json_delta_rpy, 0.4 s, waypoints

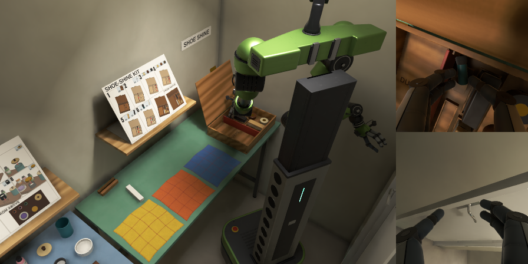R -139 -489 1092, -94 -16 -29, -32 27 91, 66, tips 0 -42 145, 12 41 147, -12 41 146. L 604 -18 900, -1 31 -95, 72 -66 -22, 22, tips 0 20 145, 12 -19 146, -12 -19 146. Base. Camera -888 858 2240, 70 -29 -66, -38 -92 0

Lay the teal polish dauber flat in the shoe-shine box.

{"right": {"position": {"x": -0.4, "y": -0.3, "z": -0.1}, "rotation": {"roll": -0.1, "pitch": 0.0, "yaw": 0.0}, "thumb": {"thumb_x": 0.0, "thumb_y": -0.6, "thumb_z": 0.0}, "index": {"index_x": 0.0, "index_y": -0.1, "index_z": 0.1}, "middle": {"middle_x": 0.0, "middle_y": 0.3, "middle_z": 0.0}}, "left": {"position": {"x": 0.4, "y": 4.2, "z": -12.3}, "rotation": {"roll": 0.0, "pitch": -0.1, "yaw": 0.0}, "grip": 0.19, "thumb": {"thumb_x": 0.0, "thumb_y": 1.0, "thumb_z": 1.0}, "index": {"index_x": 0.0, "index_y": 0.0, "index_z": 1.0}, "middle": {"middle_x": 0.0, "middle_y": -1.0, "middle_z": 1.0}}}
